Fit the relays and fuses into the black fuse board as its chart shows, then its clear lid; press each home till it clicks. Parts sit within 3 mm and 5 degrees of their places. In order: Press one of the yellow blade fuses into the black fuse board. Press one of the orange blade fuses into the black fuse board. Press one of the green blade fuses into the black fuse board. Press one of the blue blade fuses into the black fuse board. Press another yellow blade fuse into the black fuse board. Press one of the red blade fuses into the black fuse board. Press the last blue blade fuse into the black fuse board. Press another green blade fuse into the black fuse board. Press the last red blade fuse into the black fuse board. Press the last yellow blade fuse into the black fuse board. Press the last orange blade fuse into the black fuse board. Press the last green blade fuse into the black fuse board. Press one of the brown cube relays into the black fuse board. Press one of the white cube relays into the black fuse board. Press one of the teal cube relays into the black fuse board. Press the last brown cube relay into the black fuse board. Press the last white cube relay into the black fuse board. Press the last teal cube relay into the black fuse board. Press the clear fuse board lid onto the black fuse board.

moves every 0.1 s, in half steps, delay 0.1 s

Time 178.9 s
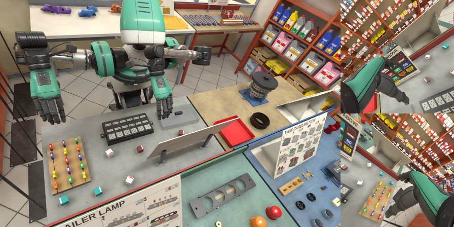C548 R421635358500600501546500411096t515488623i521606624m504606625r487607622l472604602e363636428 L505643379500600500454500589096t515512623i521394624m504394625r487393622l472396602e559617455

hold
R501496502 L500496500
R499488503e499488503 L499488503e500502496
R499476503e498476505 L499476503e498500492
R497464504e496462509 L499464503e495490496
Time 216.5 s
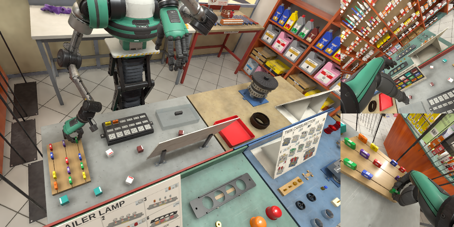C548 R416710373500600501411500455004t515536624i524555626m506555625r490541563l479539557e392654455 L505582379500600500454500589096t515512623i521394624m504394625r487393622l472396602e547576455

R504442503500496500500m500493497l501501498
R519422515500480500500r499500497l500500498
R543420529500460500500e457480509
R569446549500434500500r500501497l500500498
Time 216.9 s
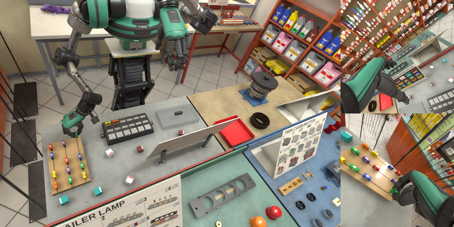C548 R420696375500600500418500443004t515536624i524554626m507555625r490540559l479540554e387651456 L505582379500600500454500589096t515512623i521394624m504394625r487393622l472396602e547576455

R589476564502416499500
R600496573502408499500
R602500572502408499500r499501498l500501498e451466506
R602502572502408499500e457464491
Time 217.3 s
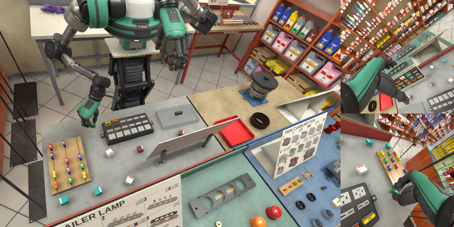C548 R437692387499600500459500409004t515536624i524554626m507555625r490541557l479540553e379647460 L505582380500600500454500589096t515512623i521394624m504394625r487393622l472396602e547576455

R602502572501406497500e466466482
R599502572501408497500e476472476
R593506568501416497500e489482472
R578518556501438497500
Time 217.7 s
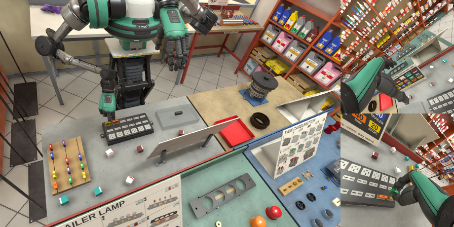C548 R457693402499600500522500402004t515536624i524554626m507555625r490542556l478541551e372641457 L505582379500600500454500589096t515512623i521394624m504394625r487393622l472396602e547576455

R558534541501462497500
R533538523502482499500
R512534510
R501522502
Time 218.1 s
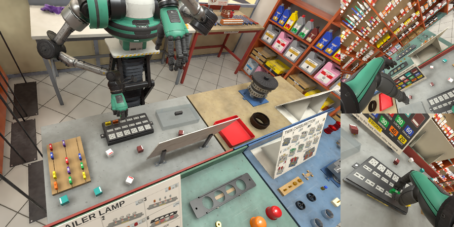C548 R467699409499600500545501411004t515536624i524554626m507555625r490542556l478541551e374643455 L506582380500600500454500589096t515512623i521394624m504394625r487393622l472396602e547576455

hold
hold
hold
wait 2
R502500499
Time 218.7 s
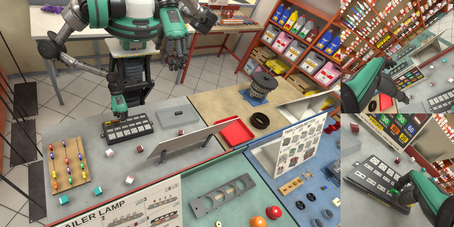C548 R467701409500600500545500411004t515536624i524554626m507555625r490542556l478541551e374643456 L505582380500600500454500589096t515512623i521394624m504394625r487393622l472396602e547576455

hold
hold
hold
R497500499497508495500
R496500500494514494500
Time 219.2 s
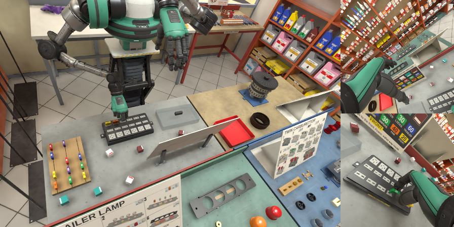C548 R468701409500600500545501411004t515536624i524554626m507555625r490542556l478541551e375643455 L505582379500600500454500589096t515512623i521394624m504394625r487393622l472396602e547576455

R496504500495510496500
R499508498
R500514500
R500514500
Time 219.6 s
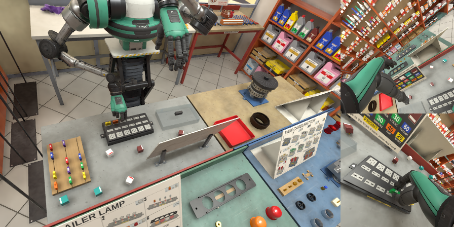C548 R467702409503600498539497408004t515536624i524554626m507555625r490542556l478541551e375644458 L505582380500600500454500589096t515512623i521394624m504394625r487393622l472396602e547576455

R500510500
hold
hold
R501504502t502518493i498489495m499492496r500501500
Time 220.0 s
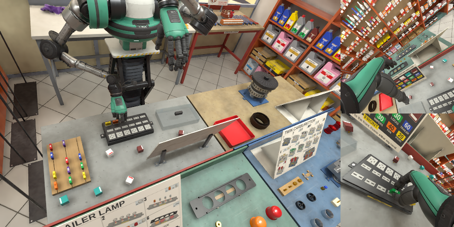C548 R467704408503600498539497408004t515536624i524554626m507555625r490542556l478541551e375644459 L505582380500600500454500589096t515512623i521394624m504394625r487393622l472396602e547576455

R501508502t504529487i496484493m499487493
R501516502t505534483i495482491m498485491
R499522503i495481491m498484491l500501500
R498522501m496485492
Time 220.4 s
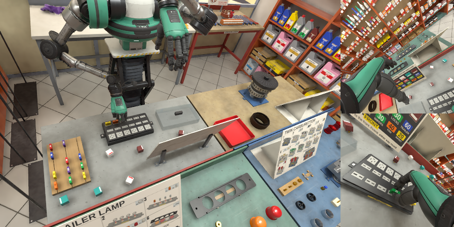C548 R467705408503600497539497408003t515536624i524554625m509555624r490543556l478541551e375645459 L505582380500600500454500589096t515512623i521394624m504394625r487393622l472396602e547576455

R501522502i493483492
R501522502
Ri495481491
hold
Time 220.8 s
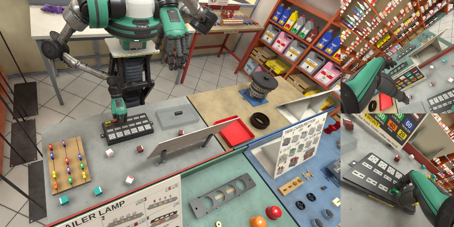C548 R468707409503600497539496408003t513537623i520554625m504555624r490543556l478542551e376645460 L505582380500600500454500589096t515512623i521394624m504394625r487393622l472396602e547576455

hold
R497506499t503518493i498490496m501492496
R498500501t499500500i498500500m500499500
R498498501t499499500i498501500m500501500
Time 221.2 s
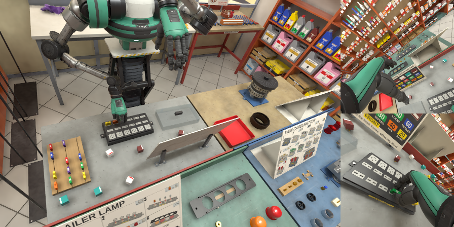C548 R467706409503600497539496408003t513536624i523554626m504555625r490543556l478542551e376645460 L505582380500600500454500589096t515512623i521394624m504394625r487393622l472396602e547576455

R497494499t499499500i499501500m499501500
R499486498502500504500t500499499i499502499m499502499
R498478496506502506500t500498499i499502499m499502499
R490462485505506504500t501492500i500510500m501509500r500499502l501498502
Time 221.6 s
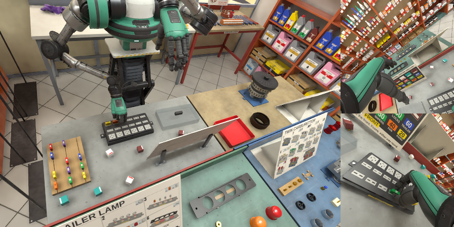C548 R467705408502600498539498408008t513534624i521556626m503557625r490543556l478542551e376645459 L506582379500600500454500589096t515512623i521394624m504394625r487393622l472396602e547576455

R477452465501514502500t502490501i502512501m502510501r500498506l500499503e490486478
R454462431500542500500t502494501i503509500m502508501r500499505l501498505
R435482403500572500500l500499504
R425496393500588500500m501502500r500500502l500500502
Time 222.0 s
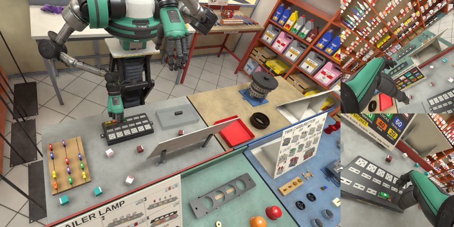C548 R462697401500600500526500403027t514525624i522567626m505567625r490541561l478540554e375644456 L505582380500600500454500589096t515512623i521394624m504394625r487393622l472396602e547576455

R424500391501594502500i501501500m501501500r500500502l500500502
R424500388499596503500r500500502e578538472
R424500388499596503500r500500502l501500502e585530455
R423500389499596503500r500500502e587518442
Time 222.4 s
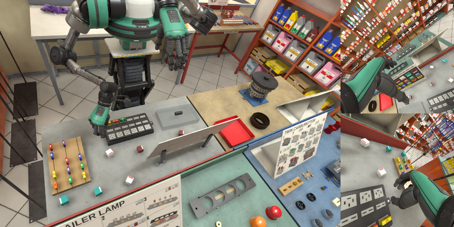C548 R446697379501600501462501407029t515525624i524569625m506569625r490541563l478540558e387652454 L505582380500600500454500589096t515512623i521394624m504394625r487393622l472396602e547576455

R426504395499590503500e586508431
R438508409499570503500r500499501l500499501e569494434
R450516427498546501500r500499501
R467524454498522501500
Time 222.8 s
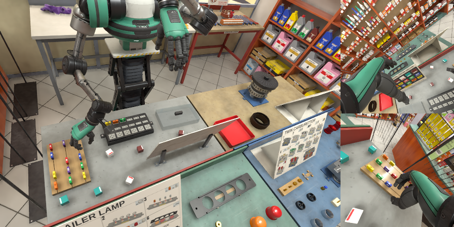C548 R430698356500600501414501449029t515525624i524569625m506569625r490541566l478539559e406653439 L505582379500600500454500589096t515512623i521394624m504394625r487393622l472396602e547576455

R484530479
R497522495
R500508500
hold
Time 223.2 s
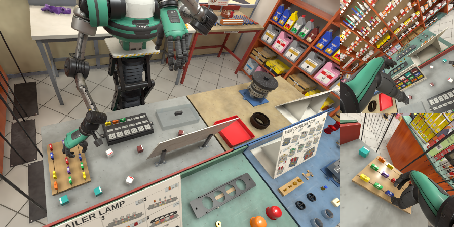C548 R427703351500600501411501454029t515525624i524569625m506569625r490540566l478539560e407652437 L505582379500600500454500589096t515512623i521394624m504394625r487393622l472396602e547576455

hold
R502512499500502500500t500503500i500498500m500497500
R501524497t500505500i500496500m500495500
R502530499i500496500m500495500
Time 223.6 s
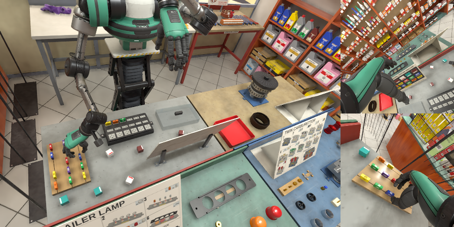C548 R427704351500600500411500455028t515526624i524568625m506568625r490540566l478539560e408652437 L505582379500600500454500589096t515512623i521394624m504394625r487393622l472396602e547576455

R500530500t500504500i500496500m500495500
R500524500t500504500i500496500m500495500
R500514500t500504500i500495500m500495500
Rt500504500i500495500m500495500
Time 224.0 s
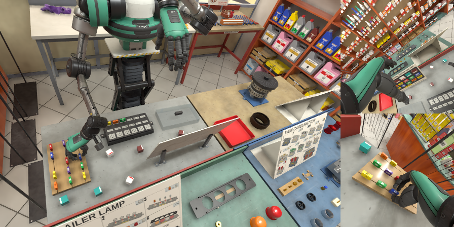C548 R427710351500600501411500455016t515531624i524563625m506561625r490540566l478539560e409653437 L505582379500600500454500589096t515512623i521394624m504394625r487393622l472396602e547576455

Rt500504500i500495500m500495500
R500500500t500504500i500495500m500495500
Rt500499500i500495500m500499500
Ri500495500
